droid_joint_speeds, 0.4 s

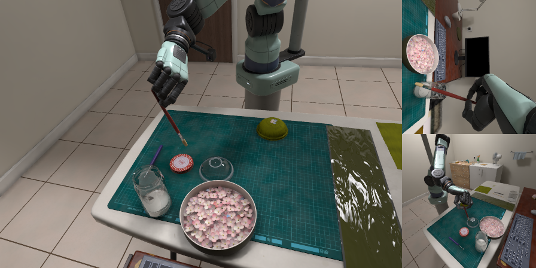R joints -71 34 -61 104 -64 -41 23, 583 309 255, 75 5 -66, 9 98 18, 0, tips 18 36 106, 20 53 108, 7 45 64, -10 42 57, -22 42 52. Camera 690 776 562, -30 -69 -66, -87 48 -10

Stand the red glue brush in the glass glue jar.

[0.15, 0.32, 0.01, -0.38, 0.45, -0.22, -0.64, 1.00, -0.002, 0.003, -0.002, -0.001, -0.004, -0.002, 0.000, 0.000, -0.003, 0.001, 0.002, -0.002, -0.001, 0.001, -0.003]
